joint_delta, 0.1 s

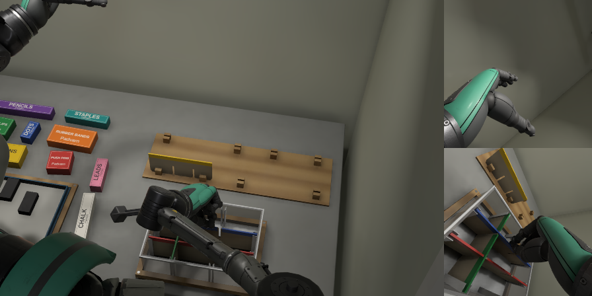R joints 80 63 -103 132 23 -76 58, 424 -214 82, 13 -41 -90, 96 29 0, 0, tips 16 47 123, 25 52 126, 4 43 121, -10 42 58, -21 41 53. L joints 42 1 -19 131 0 -64 96, 501 33 556, 58 -81 12, -78 -59 -23, 96, tips 15 12 123, 21 -106 124, 4 -106 125, -13 -107 122, -28 -104 102. Torso joints 299. Camera -200 -545 1158, 58 28 -76, 45 -89 2

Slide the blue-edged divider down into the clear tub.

R498499498496498504499501t501515493i495488495m501497498r500500500l500500499 L501499499498499501500500
